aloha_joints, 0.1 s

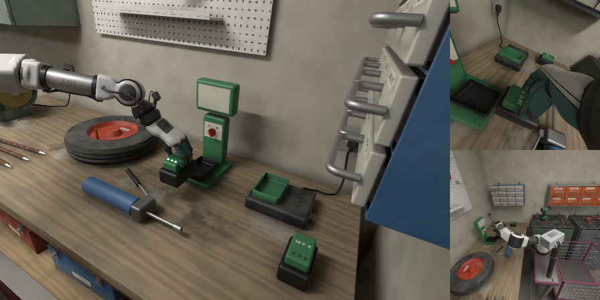R joints -53 60 -91 110 47 44 47, 834 -230 150, 24 0 -97, 0 -100 0, 50, tips 14 15 124, 21 79 126, 4 80 125, -13 80 122. Camera 278 -669 549, 79 39 -47, 48 -88 7
[-0.927, 1.055, -1.586, 1.925, 0.812, 0.765, 0.818, 0.52, 0.014, 0.015, 0.124, 0.021, 0.079, 0.126, 0.004, 0.080, 0.125, -0.013, 0.080, 0.122]

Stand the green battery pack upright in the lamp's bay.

[-0.898, 1.068, -1.574, 1.874, 0.809, 0.786, 0.840, 0.36, 0.017, 0.058, 0.110, 0.021, 0.053, 0.119, 0.004, 0.065, 0.122, -0.012, 0.074, 0.120]
